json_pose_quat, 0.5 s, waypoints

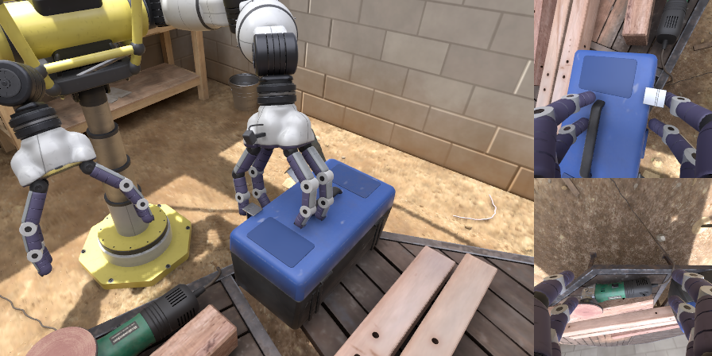R 815 -291 167, 47 2 -88, 10 99 8, 193, tips 29 -109 235, 29 109 234, -29 109 235, -29 -109 235. L 1041 55 187, 34 -23 -91, -93 -25 -28, 129, tips 29 88 234, 29 -67 234, -29 -83 234, -29 67 234. Camera 1462 -378 749, -58 53 -62, 67 74 1
{"right": {"position": [0.815, -0.291, 0.167], "rotation": [0.240, 0.058, 0.969, 0.026], "gripper": 0.193, "thumb": [0.029, -0.109, 0.235], "index": [0.029, 0.109, 0.234], "middle": [-0.029, 0.109, 0.235], "ring": [-0.029, -0.109, 0.235]}, "left": {"position": [1.041, 0.055, 0.187], "rotation": [0.019, -0.764, 0.611, -0.208], "gripper": 0.129, "thumb": [0.029, 0.088, 0.234], "index": [0.029, -0.067, 0.234], "middle": [-0.029, -0.083, 0.234], "ring": [-0.029, 0.067, 0.234]}}

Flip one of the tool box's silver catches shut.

{"right": {"gripper": 0.192, "thumb": [0.029, -0.108, 0.235], "index": [0.029, 0.109, 0.235], "middle": [-0.029, 0.108, 0.235], "ring": [-0.029, -0.108, 0.235]}, "left": {"position": [1.041, 0.055, 0.186], "rotation": [0.016, -0.765, 0.609, -0.207], "gripper": 0.101, "thumb": [0.029, 0.071, 0.235], "index": [0.029, -0.047, 0.233], "middle": [-0.029, -0.069, 0.235], "ring": [-0.029, 0.048, 0.233]}}
